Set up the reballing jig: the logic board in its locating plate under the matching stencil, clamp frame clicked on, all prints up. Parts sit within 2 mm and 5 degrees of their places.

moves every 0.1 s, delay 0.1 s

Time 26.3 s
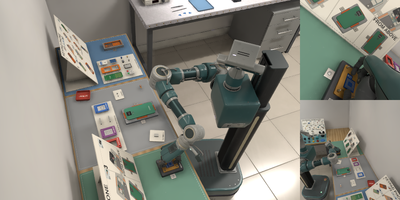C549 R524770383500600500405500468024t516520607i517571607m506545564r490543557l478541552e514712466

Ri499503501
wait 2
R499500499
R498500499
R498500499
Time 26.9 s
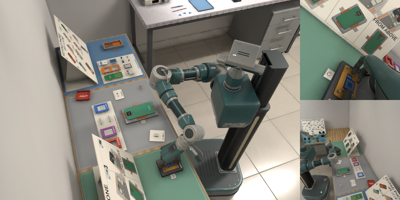C549 R523770383500600500405500468024t515520606i516573607m506545564r490543557l478541552e514712466

R498500500500499500500
Ri500501501
hold
hold
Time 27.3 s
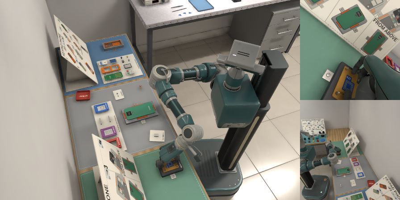C549 R522770382500600500406500467024t515520606i516574608m506545564r490543557l478541552e514712467

R501494500
R501488500t501502500i500498500m500499510r500498509l501498508
R500483501t502504500i501494499
R497481504
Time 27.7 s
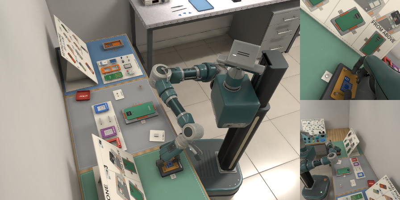C549 R522767382500600500406500467023t516521606i516573608m506544569r490541561l479540556e514711467

R486481513t501504500m500500503
R475482523
R466485531t500501500
R463488534t500500499i500496499m500500499r500500499l500500499
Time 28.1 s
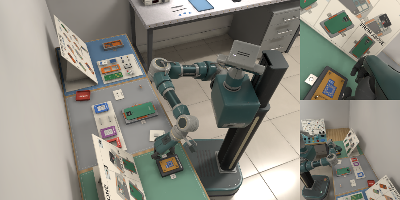C549 R515759389500600500406500467016t517525606i517569607m506543574r490541566l479539560e512707475

R461491535t500499500i500499500m500501500r501500500
R461494535t500501500i500498500m500500499
R461497535i500502501m500500501r500500501
R461498535500499501500l500500501
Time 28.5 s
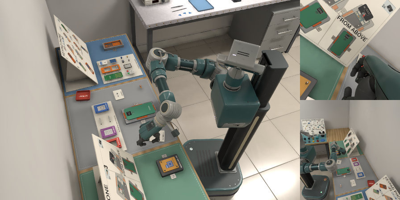C549 R498756404501600500406501467015t517525606i517567607m506544574r490541566l479539559e510707493

R460499536
R460500536
R461500535
R461499534
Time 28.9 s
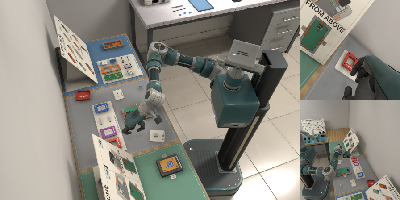C549 R481756420500600500406500466015t517526606i517568608m506544574r490541566l478539560e511709510

R461499534
R461500535
R461501535
R461501535
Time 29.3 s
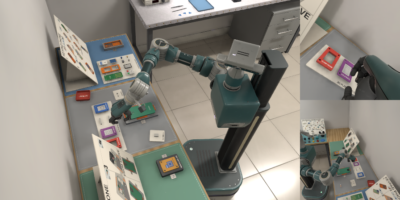C549 R464756435500600500406500466015t517526606i517568608m506544574r490541566l478539560e514712521

R461502534
R461504534
R461507534
R461508535500499501500
